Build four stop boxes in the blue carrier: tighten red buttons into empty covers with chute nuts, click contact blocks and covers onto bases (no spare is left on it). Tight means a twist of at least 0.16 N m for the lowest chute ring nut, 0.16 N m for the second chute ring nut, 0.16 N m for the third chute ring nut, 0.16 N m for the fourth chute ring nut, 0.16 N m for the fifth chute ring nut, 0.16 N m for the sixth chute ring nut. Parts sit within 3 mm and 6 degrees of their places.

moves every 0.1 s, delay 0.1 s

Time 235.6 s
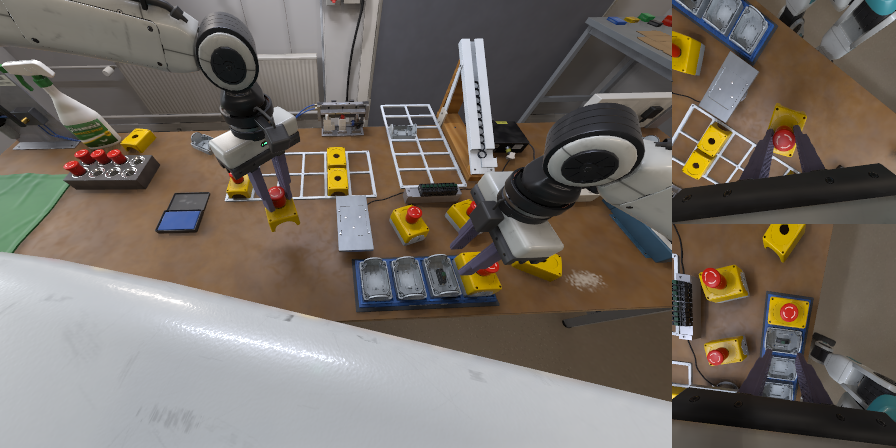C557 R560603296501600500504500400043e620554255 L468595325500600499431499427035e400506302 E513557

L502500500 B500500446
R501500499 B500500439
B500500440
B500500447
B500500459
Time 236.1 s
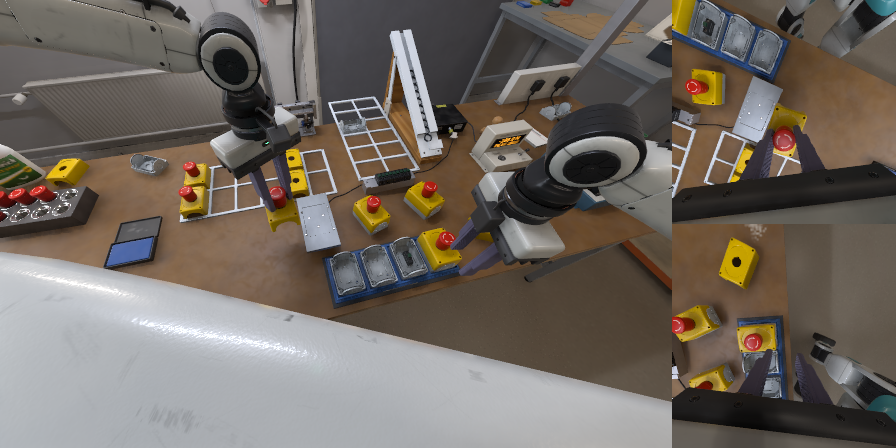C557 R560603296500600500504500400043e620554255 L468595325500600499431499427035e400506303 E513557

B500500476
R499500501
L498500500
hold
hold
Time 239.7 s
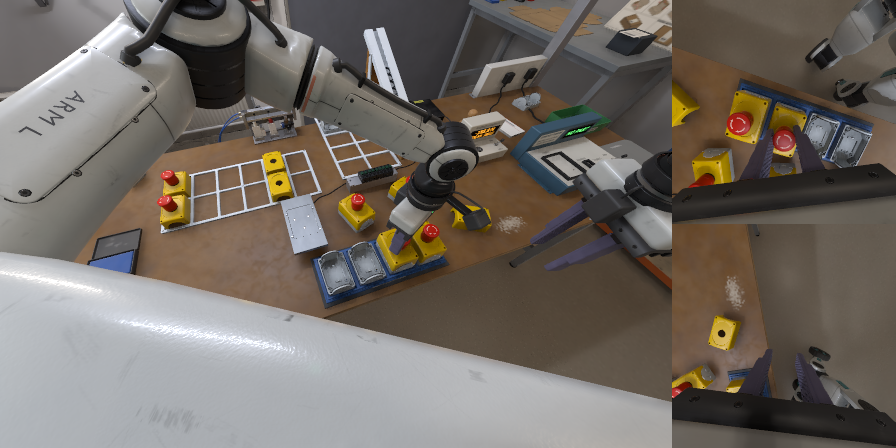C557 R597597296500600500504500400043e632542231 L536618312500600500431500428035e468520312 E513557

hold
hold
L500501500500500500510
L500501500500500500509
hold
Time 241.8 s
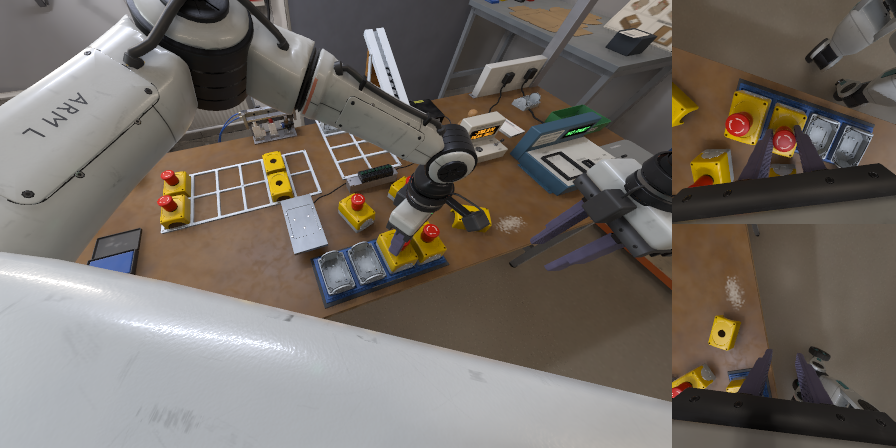C557 R597597296500600500504500400043e632542231 L536619312500600500431500428036e468521312 E513557

hold
L500496500
L500491500
L500490500
L500494500
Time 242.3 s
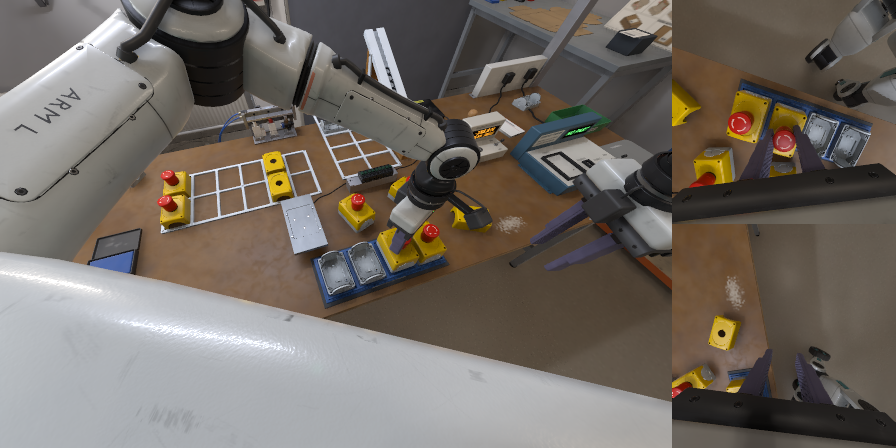C557 R597597296500600500504500400043e632543231 L536616312500600500431500428035e467519312 E513557

hold
hold
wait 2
L500505500e502500499
L500510500e503502499
L500508500
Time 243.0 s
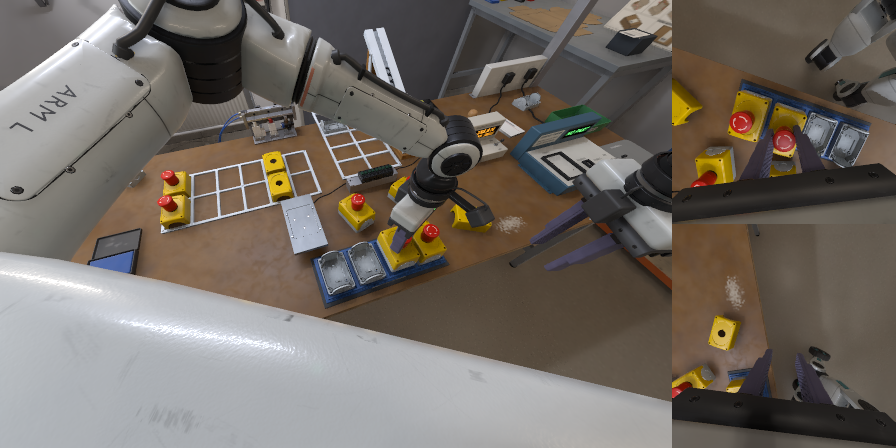C557 R597597296500600500504500400043e632542231 L536617312500600500431500428035e468519312 E513557

L500505500500501500510
L500503500500500500509
L500502500500500500500
hold
hold
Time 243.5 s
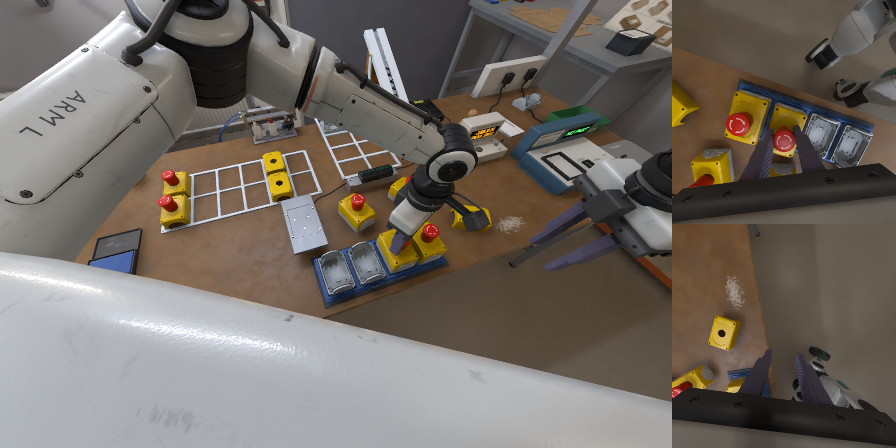C557 R597597296500600500504500400043e632543231 L536619312500600500431500428044e468520312 E513557

hold
hold
hold
L500485500
L500469500
L500464500
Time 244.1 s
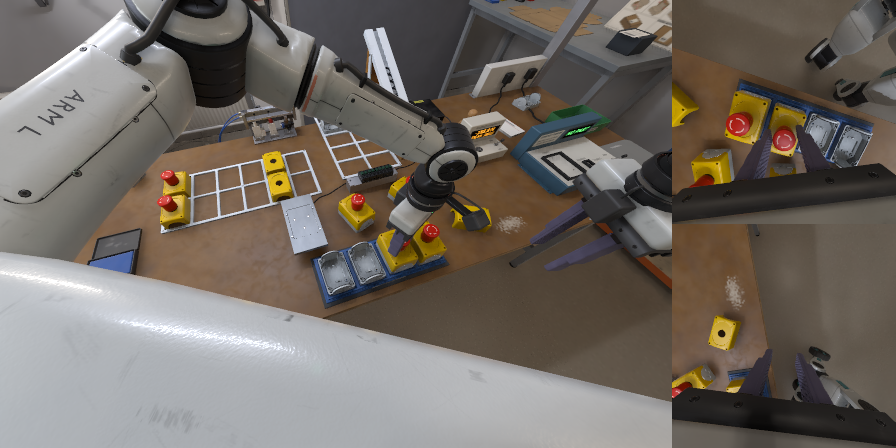C557 R597597296500600500504500400043e632542231 L536614312500600500431500428044e467517312 E513557

L500469500e495482497
L500482500
L500494500
hold
hold
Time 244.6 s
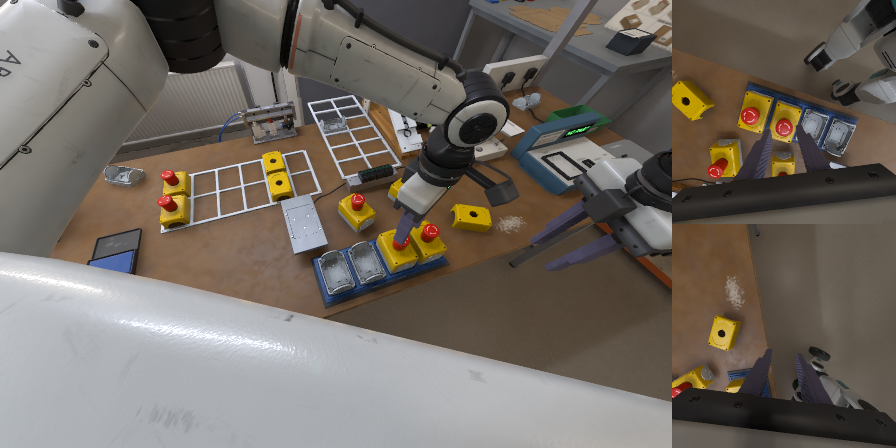C557 R597597296500600500504500400043e632542231 L536603312500600500431500428044e465512311 E513557

hold
hold
B500500503
B500500511
B500500523
L499500501 B500500535
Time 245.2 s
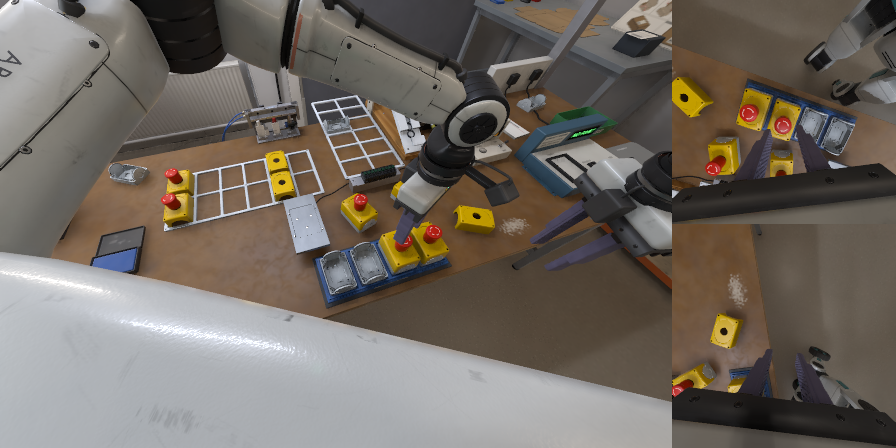C557 R597597296500600500504500400043e632542231 L536603312500600500431500428044e465512311 E512557

R499500501 B500500545
B500500554
L499500500 B500500562
B500500569
R499500501 B500500573
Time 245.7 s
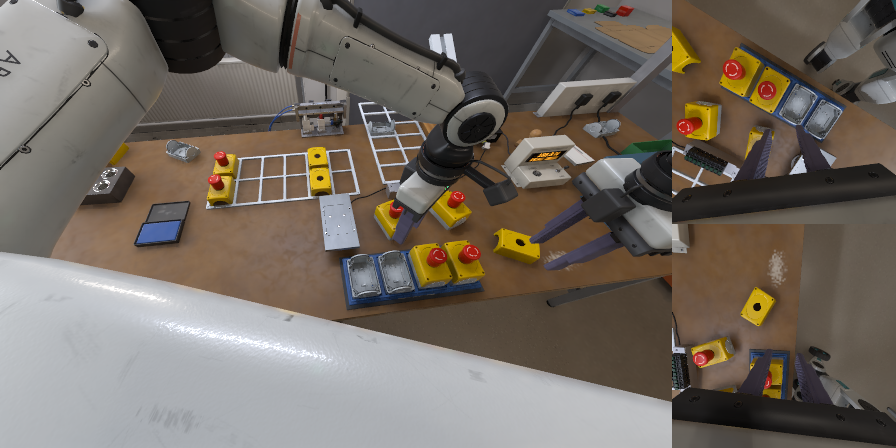C557 R597597296500600500504500400043e632543232 L536603312500600500431500428044e465512311 E513557

B500500574
R500500500 B500500574
B500500573
B500500569
B500500563
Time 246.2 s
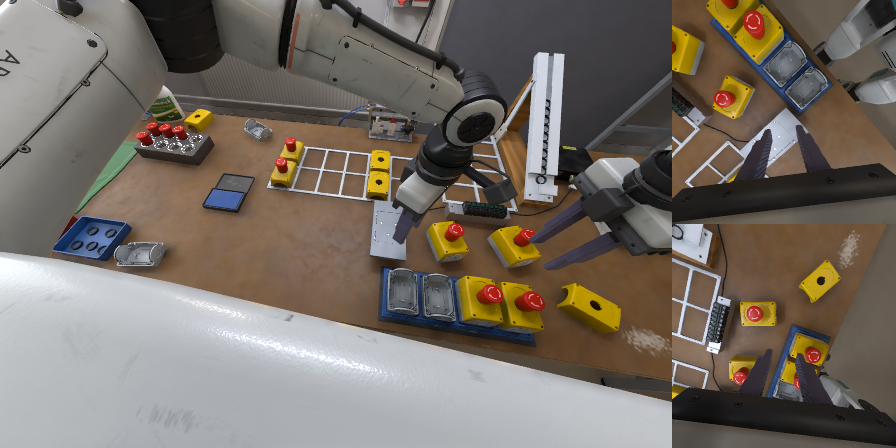C557 R597597297500600500504500400043e632543232 L536603312500600500431500428044e465512311 E513557

B500500556
B500500548
B500500538
R501500499 B500500526
L501500500 B500500514
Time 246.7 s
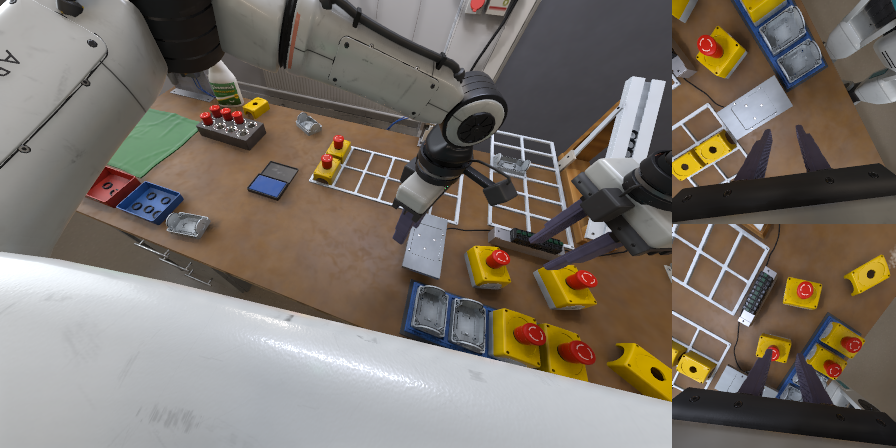C557 R597597296501600500504500400043e632543232 L536603312500600500430500428044e465512311 E513557

R501500499 L502500499
L501500499
hold
hold
R516503505502493499494
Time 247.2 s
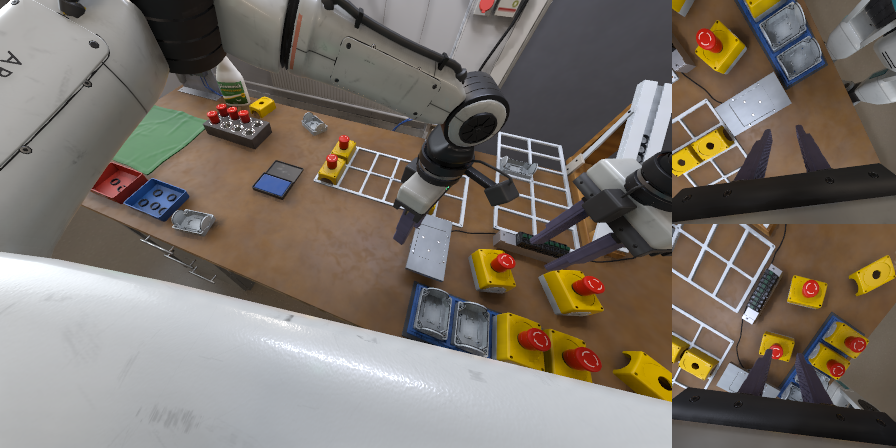C557 R597597296500600500504500400043e632543231 L536603312500600500431500428044e465512311 E513557

R533506511505486497500
R544508514506483496500
R550508516507480495500
R553508517507478494500
R553507517507478493500
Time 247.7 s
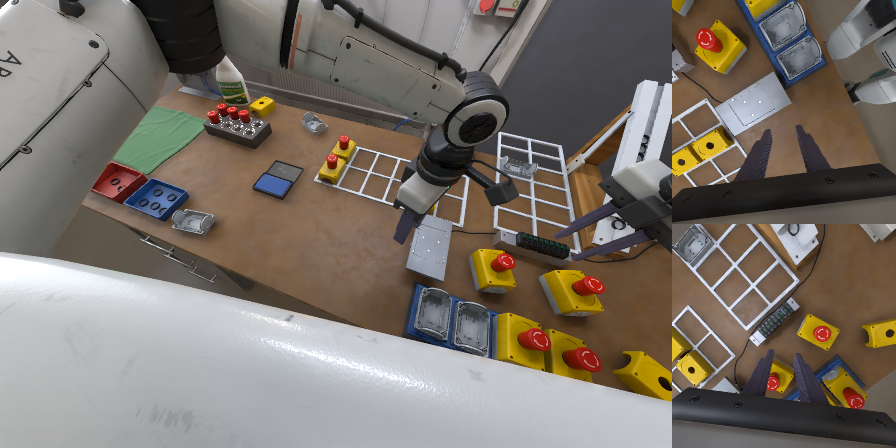C557 R621601304506599512538509408037e634541223 L536603312500600500431500428044e465512311 E513557

R553506517507479493500
R553505516507479492500
R553505516507479491500
R554505516506479490500
R554504516506479489500
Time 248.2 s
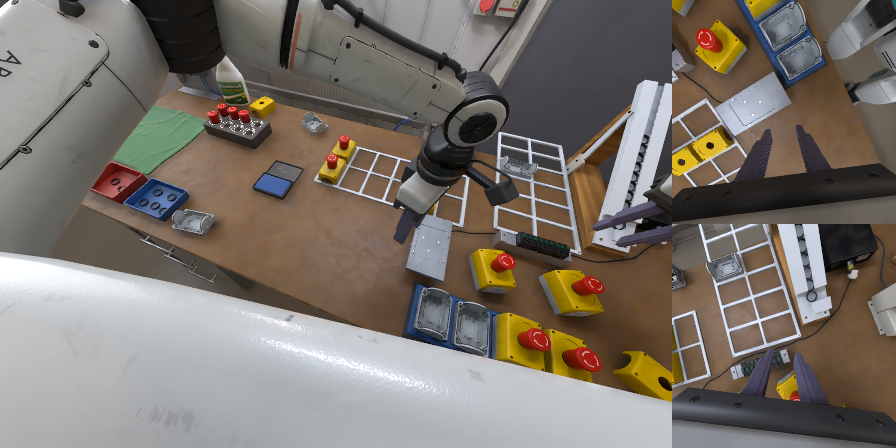C557 R651604313512595527573510432037e634541220 L536603312500600500431500428044e465512311 E513557

R553503516506479489500
R551503515505480489500
R546506515504483489500e498504512
R532512513503489492500e498505514
R516516512502495496500e497508513
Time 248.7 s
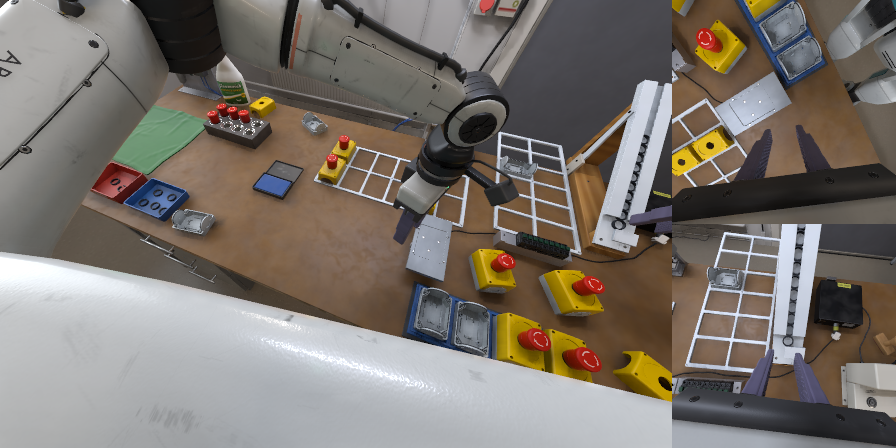C557 R676608321517590540592500461037e633544226 L536603312500600500431500428044e465512311 E513557

R505512508e498505508
hold
hold
R500500500
R500502501
